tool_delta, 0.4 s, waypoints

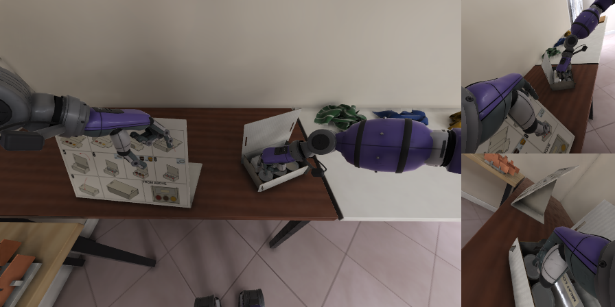R 131 482 313, -9 100 3, -95 -10 28, 0, tips 21 44 80, 18 46 124, 6 43 75, -10 40 67. L -174 274 231, 20 98 -4, -65 11 -76, 38, tips 15 -10 124, 15 -83 125, 6 -43 74, -10 -40 66. Base. Head -5 50. Camera 1331, 0 77 64, 100 0 0

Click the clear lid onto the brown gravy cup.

R501496519501500500500t500500501i500502501m500500500r500500500 L499499501500500500500t500500500i500500500m500500500r500500499
